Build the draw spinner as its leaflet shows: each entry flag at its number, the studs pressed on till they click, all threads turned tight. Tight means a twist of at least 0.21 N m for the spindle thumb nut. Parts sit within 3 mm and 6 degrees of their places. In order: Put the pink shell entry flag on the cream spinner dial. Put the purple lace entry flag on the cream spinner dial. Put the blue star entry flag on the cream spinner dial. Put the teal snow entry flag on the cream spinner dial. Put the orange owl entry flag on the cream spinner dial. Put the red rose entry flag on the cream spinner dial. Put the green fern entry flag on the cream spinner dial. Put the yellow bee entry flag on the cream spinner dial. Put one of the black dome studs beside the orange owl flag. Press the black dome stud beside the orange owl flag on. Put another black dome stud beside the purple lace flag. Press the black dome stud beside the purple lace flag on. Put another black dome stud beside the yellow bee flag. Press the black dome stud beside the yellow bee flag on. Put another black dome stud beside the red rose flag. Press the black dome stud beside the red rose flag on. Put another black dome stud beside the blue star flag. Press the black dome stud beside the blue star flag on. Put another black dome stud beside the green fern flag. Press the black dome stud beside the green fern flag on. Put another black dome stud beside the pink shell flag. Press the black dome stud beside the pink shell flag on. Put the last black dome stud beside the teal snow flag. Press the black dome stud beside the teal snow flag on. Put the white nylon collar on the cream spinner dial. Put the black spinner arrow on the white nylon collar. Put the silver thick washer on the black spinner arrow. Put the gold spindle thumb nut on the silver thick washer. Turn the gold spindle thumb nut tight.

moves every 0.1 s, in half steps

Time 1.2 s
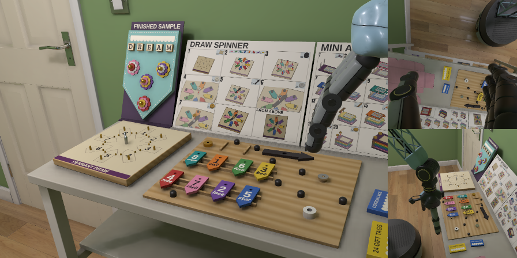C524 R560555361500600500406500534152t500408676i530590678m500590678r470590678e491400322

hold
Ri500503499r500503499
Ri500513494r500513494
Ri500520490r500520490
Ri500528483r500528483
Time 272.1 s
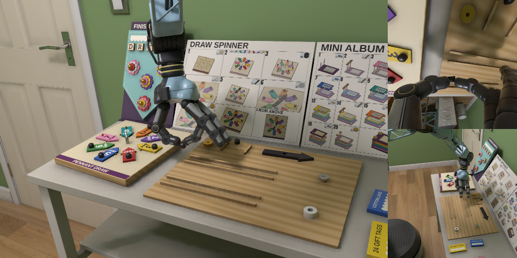C524 R486606466505594467595486472009t500482658i530610668m500514660r470611667e482457407

R592506418467502512500
R590512422469504513500
R576524434474502510500
R559534448479502508500
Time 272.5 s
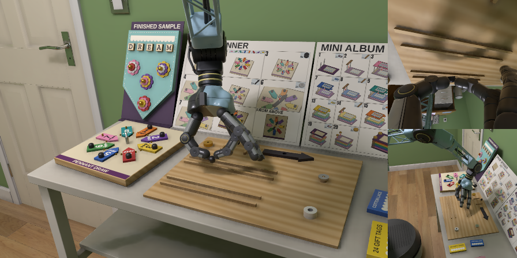C524 R503610450495586449595489472009t500482658i530610668m500514660r470611667e489469403

R535536469486500504500
R514532488492500499500
R503524497
R500520500
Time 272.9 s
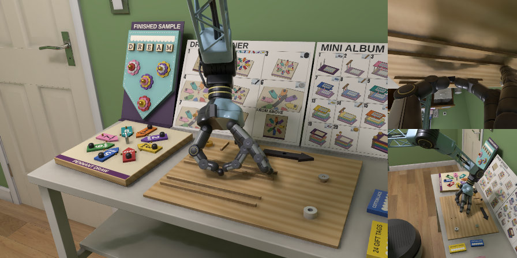C524 R507616448494583444595488472009t500482658i530610668m500514660r470611667e491477405

R500516500
R500512500
R498510499
R498510499t500501500
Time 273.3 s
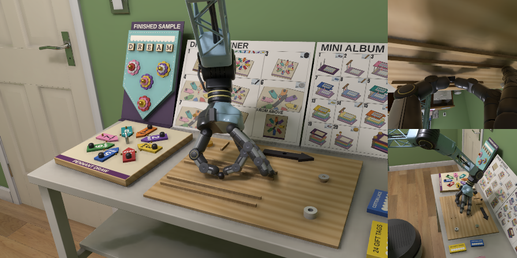C524 R507618448495583444595487473009t500482658i530614665m500514660r470611667e491479406

Ri500498501m500499500
Rt500499500i500498501m500501500
R500504500501500504500
Rt500498500m500502500
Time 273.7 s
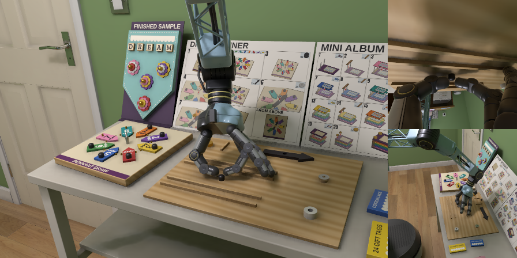C524 R507619448495583444595487473010t500482658i530615664m500515660r470611667e491479406

Rt500498500m500502500
Rt500496500m500504500
R499500497t500494500i500499501m500507500r500504497
Ri500505497r500509494
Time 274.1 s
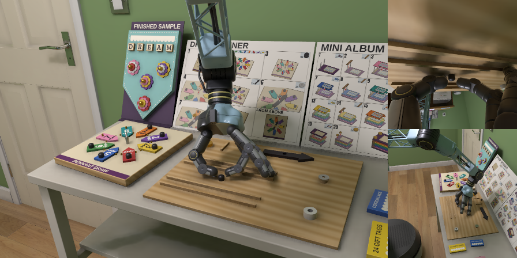C524 R507619448495583444596488473020t500477658i530615664m500520660r470613666e491480406

Ri500507495r500510492
Ri500509493r500508493
Ri500505496r500505495
Rr500504497
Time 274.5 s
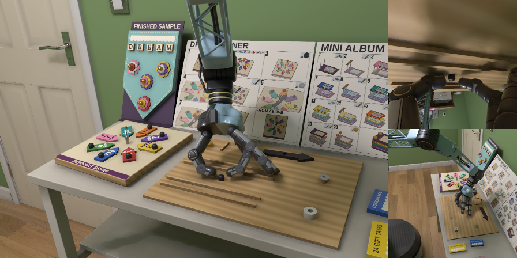C524 R507619447494583444596488473024t500475658i530625657m500523660r470623658e491480405

R500496500
R500492500
R500484500
R498478499
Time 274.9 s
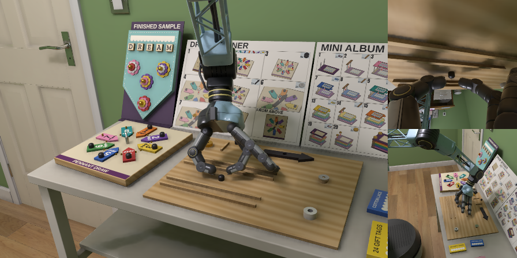C524 R507617447494583444596488473025t500475658i530624657m500523660r470624657e491479405

R498482499
Ri500500499
hold
Ri500501499
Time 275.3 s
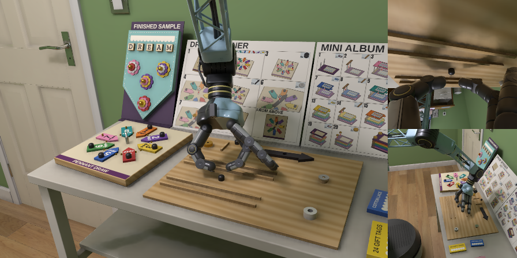C524 R507615447494583444596488473025t500475658i530621661m500523660r470624657e491477404

Rt500502500m500498500
R500494500503498499500t500501499m500498499
R500484500507496498500t500502499i500500499m500497499r500495504
R498468499514492496500t500502500i500502498m500498500r500500499
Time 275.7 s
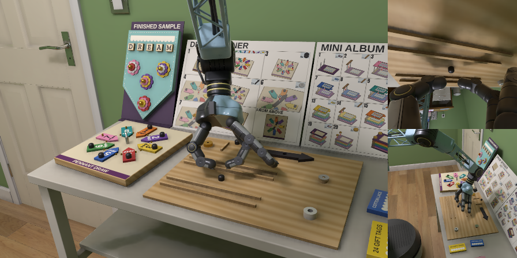C524 R507613447496585447596488474021t500476657i530620661m500521659r470622659e491474403

R499458497520488496500t500501500i500502498m500498500r500499501
R501456498527486496500i500505495m500500501r500503497
R501462498531486495500i500504496m500499500r500501499
R501476498531484495500t500501500i500505496m500500501r500501499
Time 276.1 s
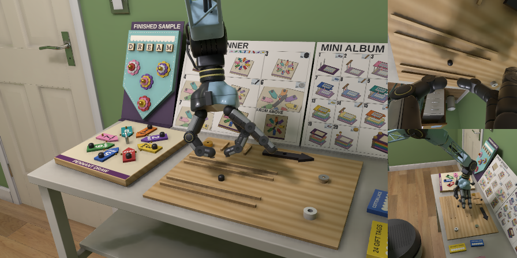C524 R507605448503593462598489482019t500477657i530620661m500520660r470624657e491459392

R501492498530482497500
R501512498532482500500
R501524496531484502500i500504496
R501532496529484501500
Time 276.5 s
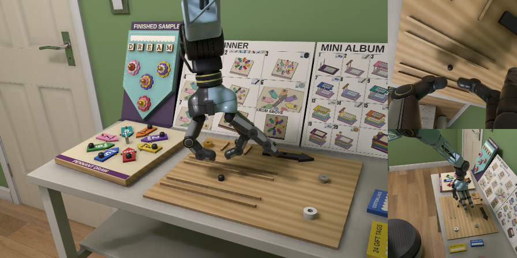C524 R507607448508599487599492494019t500478658i530623659m500520660r470624657e493454379

R501536498525486502500
R499532497518490502500i500504496
R501522498512496502500
R500510500506498500500
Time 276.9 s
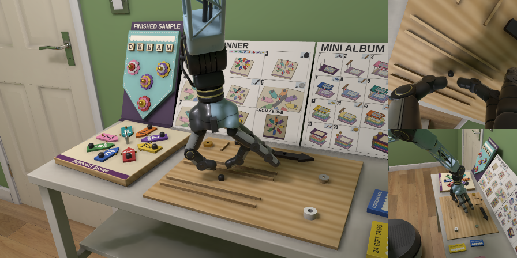C524 R507613448507600499600493499019t500478658i530622659m500520661r470624657e496456372

hold
Ri500504496
hold
hold
R498510499i500503497
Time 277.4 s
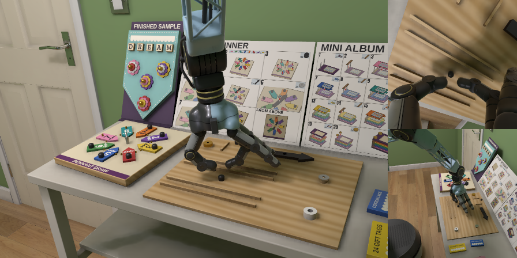C524 R507613448507600500600493500019t500478658i530622659m500520660r470624657e496456372

R498522499
R500526500
R500520500t500502500i500503497m500498499
R500514500500500500500t500501500r500500501
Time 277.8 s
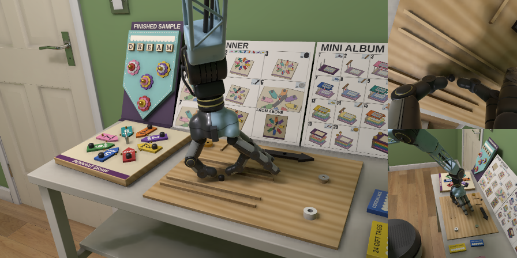C524 R507618448507600500600493500017t500478658i530621660m500519660r470624657e497459374

R500508500t500502499i500500499m500496498r500496504
R500506500t500502500i500504496m500497500r500501500
Rt500504501m500496501r500501499
Rt500504501m500496501
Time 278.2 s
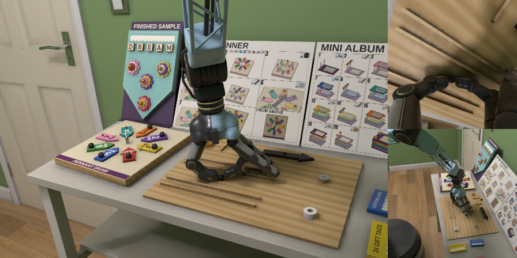C524 R507620448507600500600493500012t500480658i530619662m500516660r470624657e497461374

Rt500504500m500495500
Rt500504500m500495500
Rt500501499i500504497m500497498r500502498
R499498502i500501499r500499501
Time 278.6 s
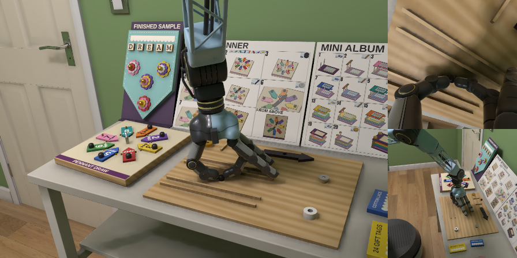C524 R507619448507600500600493500008t500482659i530621660m500514661r470621660e497460374

R499488502i500499501r500498502
R495472503i500497503r500497502
R482450511i500495504r500497502
R467434525i500497502r500498502
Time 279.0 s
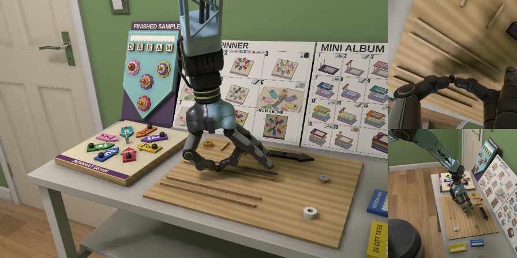C524 R504612450507600500600493500008t500482658i530617663m500513660r470617663e496456373

R439440547i500498502r500495504
R416458565i500497502
R402480576i500496503r500498501
R400492575i500498502
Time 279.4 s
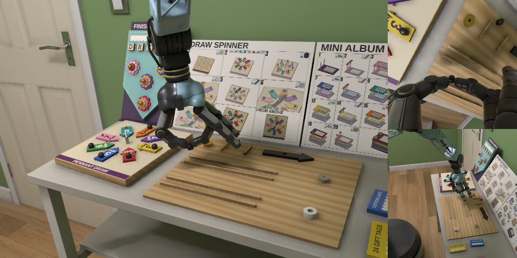C524 R489604461507600500600493499008t500482658i530614665m500513660r470613666e489449383

R398500574i500498502r500499500
R400500577i500499500r500497502
R399500579i500502498
R400500577
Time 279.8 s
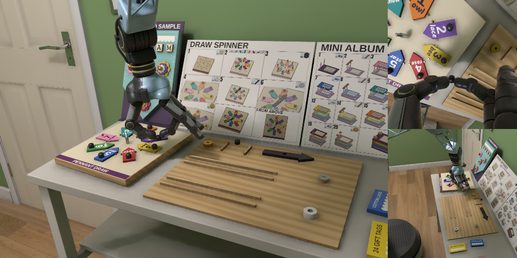C524 R464604479507600500600493499008t500482658i530611668m500513660r470611667e482450401

R398500574
R400500575
R400498577
R400500577
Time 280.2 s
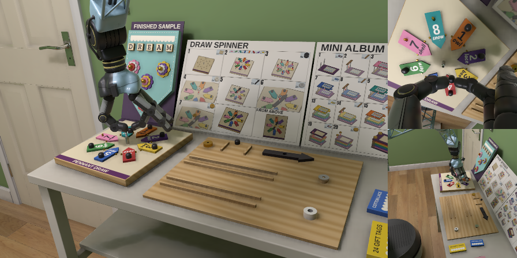C524 R442604496507600499600493499008t500482658i530611668m500513660r470611668e473453418

R400502577502500501500
R403506574
R414516565
R431524551
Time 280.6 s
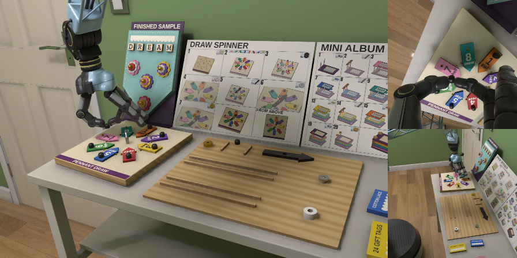C524 R422606510507600499600493499008t500482658i530611668m500513660r470611668e462459434

R458528533
R481526515
R492516504
hold
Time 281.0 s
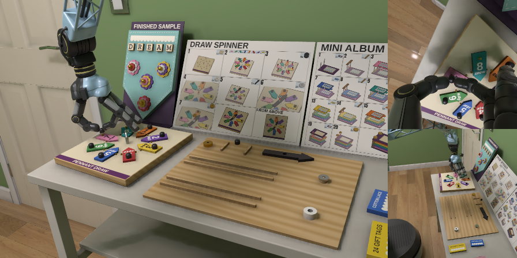C524 R418611513507600500600493499008t500482658i530611668m500513660r470611668e458464439

hold
hold
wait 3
R502500501
R501500503
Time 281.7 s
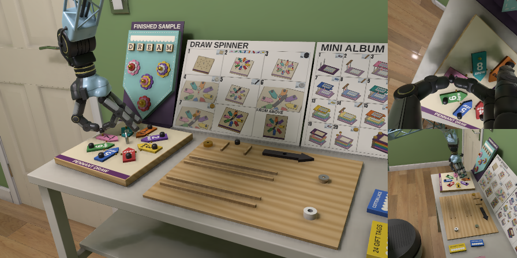C524 R418611514507600500600493499008t500482658i530611668m500513660r470611668e458464439

R499504502
R500508500
R500510500
R500508500
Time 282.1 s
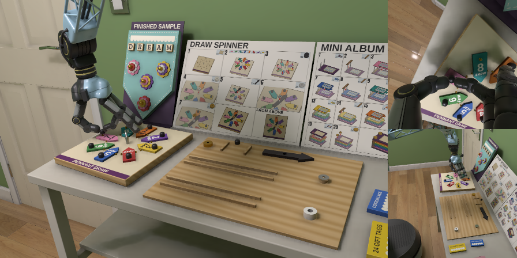C524 R418612514507600500600493499008t500482658i530611668m500513660r470611668e458465440

R500506500
R500506500
Rt500503498m500497499
hold
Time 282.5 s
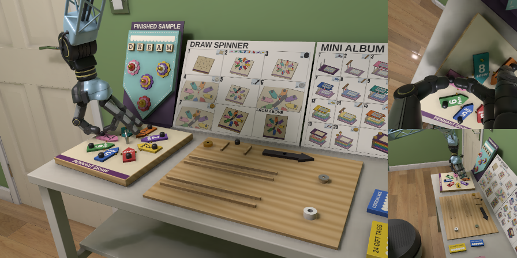C524 R418613514507600500600493499008t500482658i530611668m500513660r470611668e458466440

hold
Rt500501499i500503498m500499499
R500496500t500500501i500501500m500500499
R500488500t500499500
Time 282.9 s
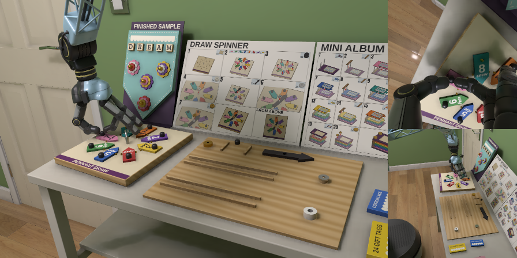C524 R418613514507600500600493499009t500482658i530612668m500514660r470611668e458466440

R504480499m500501500
R523484499t500498500
R542492499t500496500i500505497m500505501r500505496
R549502499i500509493m500506500r500509493
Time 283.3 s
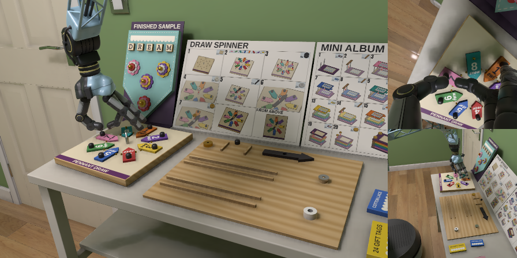C524 R422610514507600500600493499012t500480658i530612667m500515660r470612667e460464438

R540506498i500510492m500505500r500511492
R523512499i500508493r500509493
R508518501i500506495
R500524500e494512511
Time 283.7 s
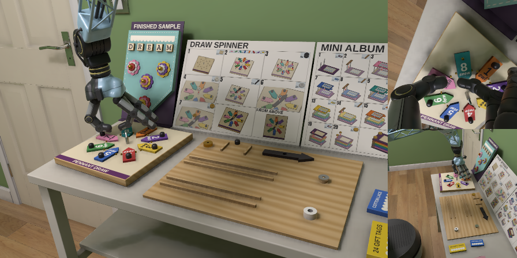C524 R428613514507600500600493499019t500478658i530623659m500520660r470622660e463466436

R500526500r500504496e492510512
R502534501e494518513
R502540501r500505496
R503544499t500498503r500503497
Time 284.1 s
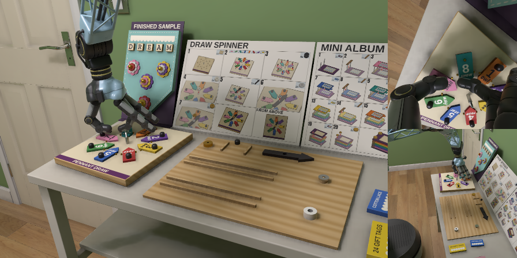C524 R428614514504600501600496500017t500480655i530625657m500520660r470622659e464468436

R504546499t500497504r500503497
Rt500496506r500501499
Rt500496507
Rt500496507
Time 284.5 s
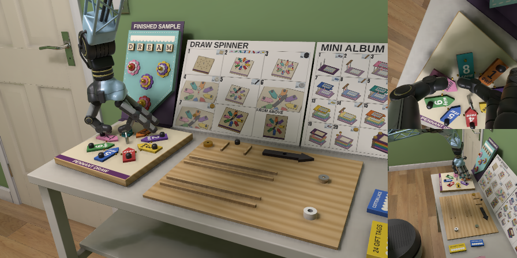C524 R428614514501600501600499500017t500480654i530625657m500520660r470625657e466469435

Rt500495508
R503540499
R503530499t500495508
R503516499t500494508
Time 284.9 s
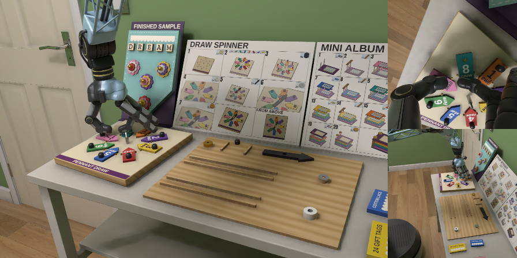C524 R428614514501600501600499500018t500479657i530625657m500520660r470625657e466469434

R503500499
R500486500
R500476500499498491500
R509470497500490494500t500500499
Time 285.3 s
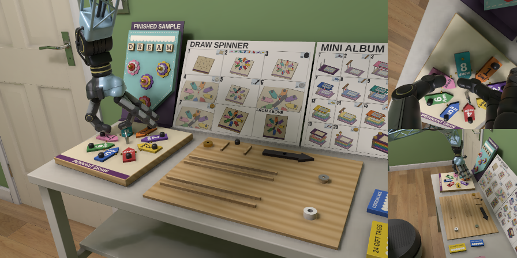C524 R428611514505600500600495500023t500474663i530625657m500520660r470625657e463465435

R534466492499472496500t500503496
R559468487499452497500t500503495
R573478483498440499500
R580488481500434500500t500501498
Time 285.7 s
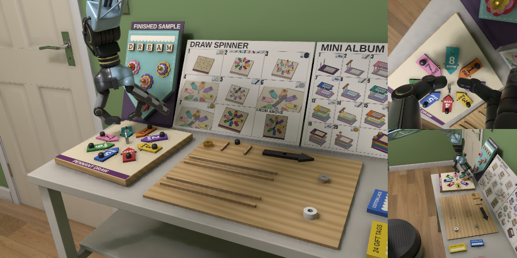C524 R439604512507600502595493532020t500477659i530624657m500520660r470625657e470462427

R579494483500434500500
R579496483500434500500
R577500483500436500500e566550433
R574502484500438500500e578580420
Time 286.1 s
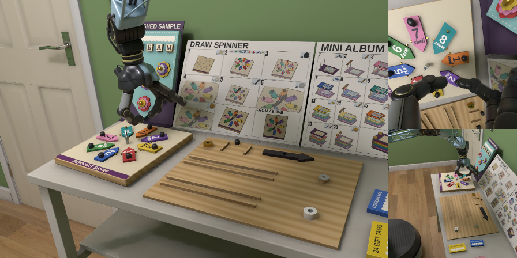C524 R456603508505600505568493573019t500478658i530624657m500520660r470625657e482468414

R575504482500438500500e568582425
R572502485500440500500e550562436
R569500487500440500500e545572439
R572500485500440500500e540574439
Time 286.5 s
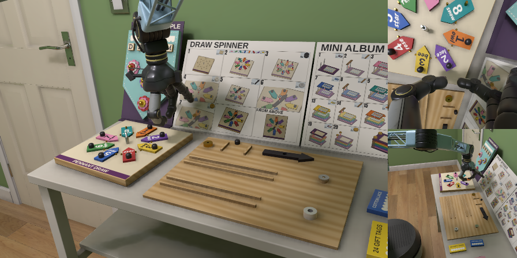C524 R471603505502600507528493596019t500478658i530624657m500520660r470625657e495484399

R570502485500444500500e529556450
R557502487501450498500e521554461
R540500492501462498500e519572460
R525502495498480499500e512564476
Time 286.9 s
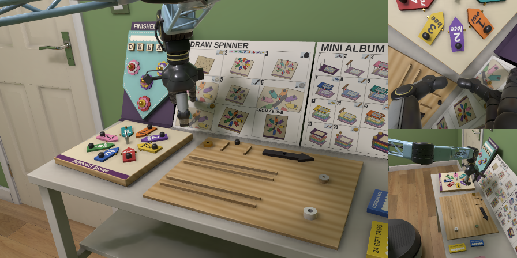C524 R484603503499600507491493599019t500478658i530624657m500520660r470625657e501498389

R509502499
R499498502501500498500
hold
R500500500
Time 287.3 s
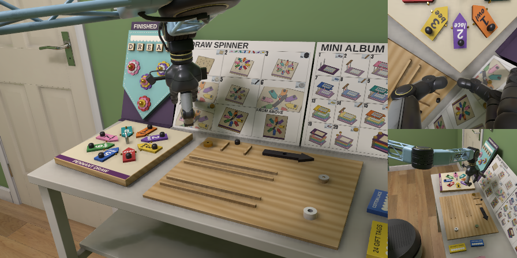C524 R486603503499600507489493599019t500478658i530624657m500520660r470625657e502501387

hold
hold
R499498497
R500494487500502500500
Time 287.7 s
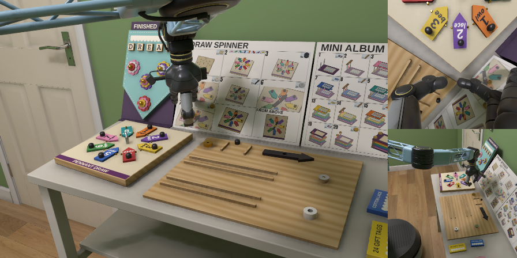C524 R485603503499600507489493599019t500478658i530624657m500520660r470625657e501501387

R500486475500506500500
R503472453500510500500
R505460432500512500500
R505448411500516500500e517460413
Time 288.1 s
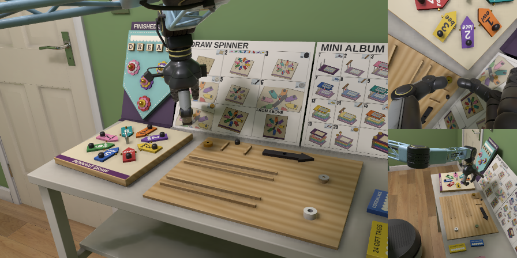C524 R486598493500600507495493600019t500478658i530624657m500520660r470625657e504495378

R503442398499520502500e515458402
R503438392497520501500e510450398
R503438392497520501500
R505438394499520502500
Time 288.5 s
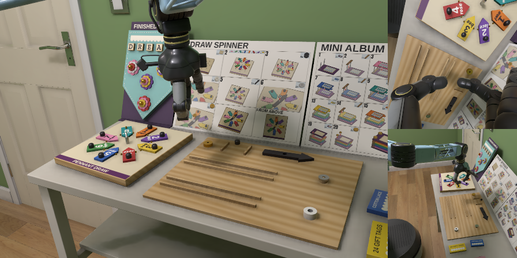C524 R487585471501600507510493599019t500478658i530624657m500520660r470625657e506485356

R506440395499520502500
R505446405497518501500e486454405
R502456423497516501500e485466422
R501468446497510501500e488478446
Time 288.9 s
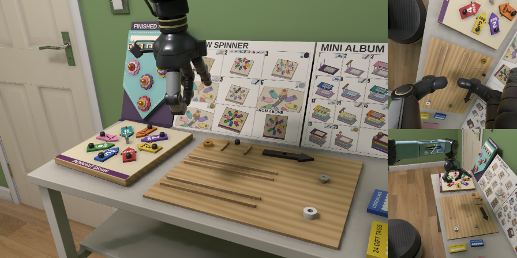C524 R488573451502600508523492597019t500478658i530624657m500520660r470625657e504475334

R502478467497506501500
R503490484
hold
hold
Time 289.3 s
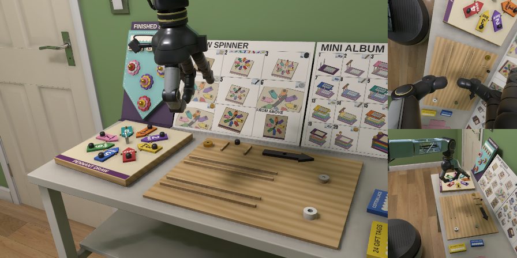C524 R489570446502600507526493596019t500478658i530624657m500520660r470625657e503473330

hold
hold
R499502504
R500506506501500498500
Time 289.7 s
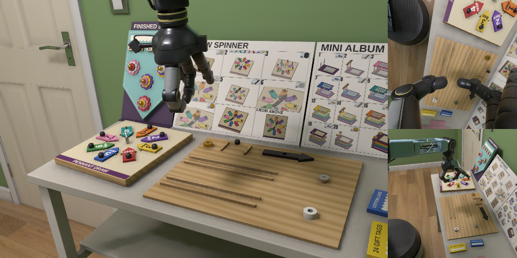C524 R489571446502600506526493596019t500478658i530624657m500520660r470625657e503473330

R503508511503500497500e499490510
R503510516503500497500e498482512
R505514518504500495500e498484518
R505516523506500494500e498486520
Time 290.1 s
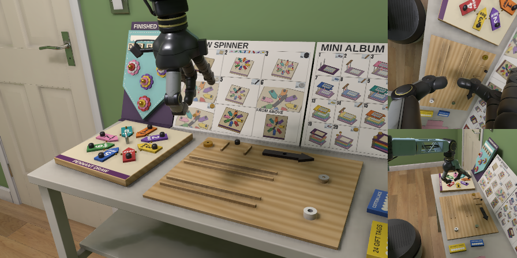C524 R490574450505599509526490596019t500478658i530624657m500520660r470625657e503470334

R506518527508498494500e496482524
R507520532509498492500e497478528
R508522534509498490500e495476534
R507522536509496490500e493470534
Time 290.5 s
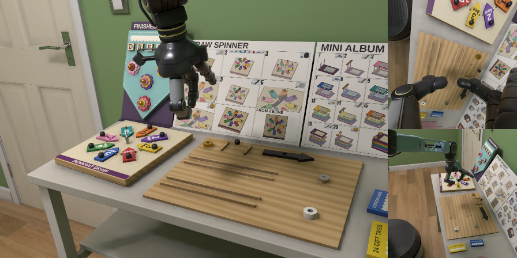C524 R491578457511598515523483596019t500478658i530624657m500520660r470625657e502466340

R507522538511494491500e492472539
R508522540511494491500e491468541
R508522540513494492500e488466542
R505520542514492490500e486462544
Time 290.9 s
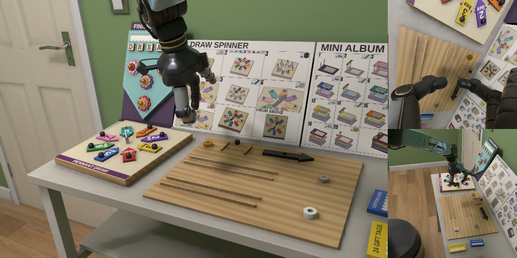C524 R493583466516596524518473595019t500478658i530624657m500520660r470625657e500459349

R504518541516488490500e483462547
R504514541515488492500e478460548
R502512539514486494500e476458549
R498510537514484494500e474456548
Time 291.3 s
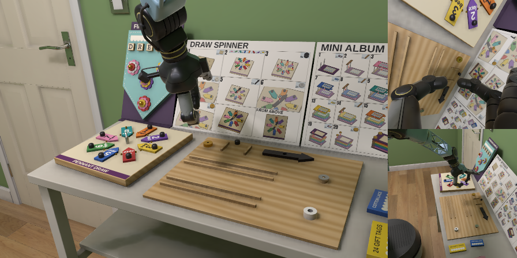C524 R493586475518592536506463593019t500478658i530624657m500520660r470625657e495451360

R495506536514482494500e471456550
R494502532514482496500e470456549
R491498529511480499500e466456548
R488496524511476499500e464458547
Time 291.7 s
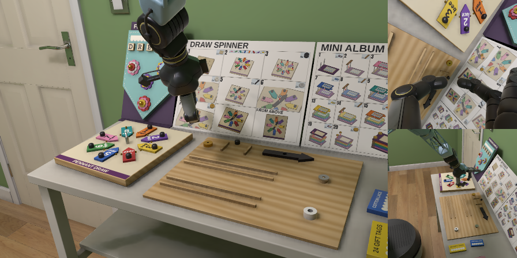C524 R491587482514588546492454589019t500478658i530624657m500520660r470625657e489441371

R489494522509474499500e462458547
R489490520507470498500e462460547
R488490517505466497500e460462546
R488490511501464496500
